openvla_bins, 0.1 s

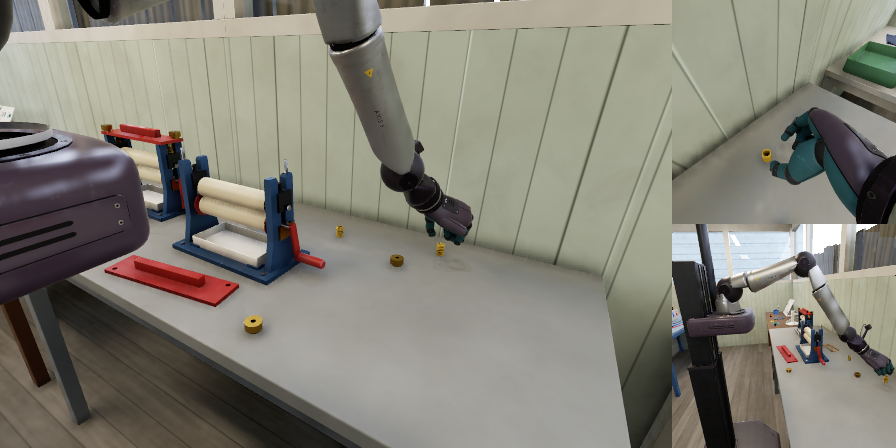R 241 20 786, 5 57 82, 99 7 -11, 22, tips 15 21 125, 15 73 125, 6 43 74, -10 41 66, -21 39 60. Base. Camera 397, 2 -92 -40

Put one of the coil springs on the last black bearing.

128 128 128 128 128 128 57 128 128 128 128 128 128 128 128 128 128 128 128 128 128 128 128 128 128
